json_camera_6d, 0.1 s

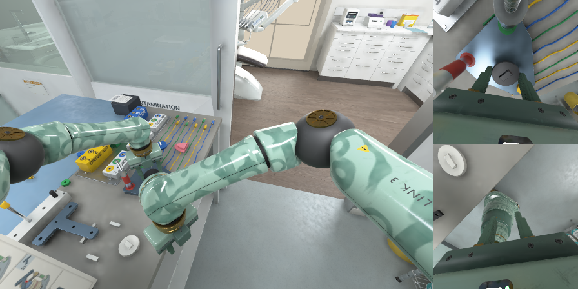R -99 251 480, 0 75 66, 69 -48 54, 40. L -250 110 709, 0 74 67, 89 -31 34, 56. Base. Head 0 42. Camera 607, 0 -74 -67
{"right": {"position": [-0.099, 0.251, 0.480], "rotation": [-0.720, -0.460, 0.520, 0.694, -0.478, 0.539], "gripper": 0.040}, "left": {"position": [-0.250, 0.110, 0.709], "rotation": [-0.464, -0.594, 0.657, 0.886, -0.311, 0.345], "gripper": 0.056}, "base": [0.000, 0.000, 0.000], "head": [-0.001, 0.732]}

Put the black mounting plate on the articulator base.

{"right": {"position": [-0.099, 0.251, 0.480], "rotation": [-0.720, -0.459, 0.520, 0.694, -0.478, 0.539], "gripper": 0.040}, "left": {"position": [-0.251, 0.114, 0.715], "rotation": [-0.417, -0.609, 0.675, 0.909, -0.279, 0.310], "gripper": 0.049}, "base": [0.000, 0.000, 0.000], "head": [-0.001, 0.732]}
